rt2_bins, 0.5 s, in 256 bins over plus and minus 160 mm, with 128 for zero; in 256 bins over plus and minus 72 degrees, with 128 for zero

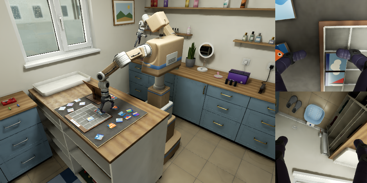R 439 -134 1247, 27 11 -96, -39 92 0, 126, tips 0 -74 146, 0 74 147. L 54 659 892, -6 0 -100, -2 100 0, 53, tips 0 35 133, 0 -34 134. Base. Camera -882 1333 1675, 59 -66 -47, -75 -67 0

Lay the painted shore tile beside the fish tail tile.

0 128 128 128 128 128 128 0 128 128 128 128 128 128 68 75 125 128 140 134 149 128 128 128 128 128 128 128 128 128
